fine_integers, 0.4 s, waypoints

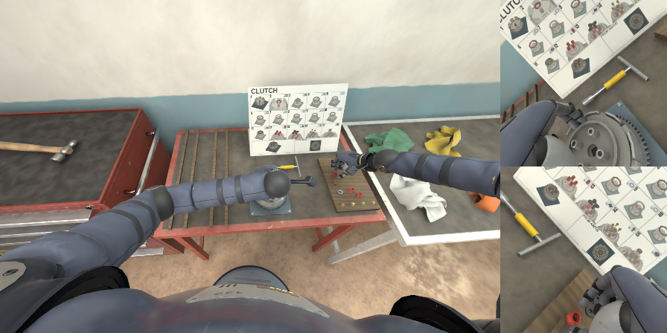R 566 -319 853, -1 0 -100, 91 40 -1, 14, tips 15 27 125, 15 67 126, 6 44 74, -10 40 66, -22 39 60. L 457 -42 884, -2 0 -100, -99 -13 2, 82, tips 15 2 124, 24 -95 125, 6 -95 125, -10 -43 56, -22 -42 51. Base. Camera 123 6 1475, 58 5 -82, 8 -100 0
56596,-31884,85318,-17111,-26275,81,1386,1478,2659,12457,1533,6732,12564,637,4358,7449,-972,4041,6632,-2152,3928,5950,45690,-4218,88365,23502,-20712,-270,8161,1455,189,12444,2371,-9491,12545,622,-9453,12539,-1015,-4333,5579,-2172,-4178,5060,0,0,0

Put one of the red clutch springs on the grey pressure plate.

56615,-31899,84165,-17130,-26285,64,1364,1467,2661,12476,1451,6757,12526,631,4352,7452,-973,4045,6647,-2135,3928,5953,46870,-508,90909,23505,-20712,-274,8398,1470,219,12456,2368,-9585,12555,621,-9666,12540,-1013,-4069,5990,-2127,-3929,5469,5,2,-3
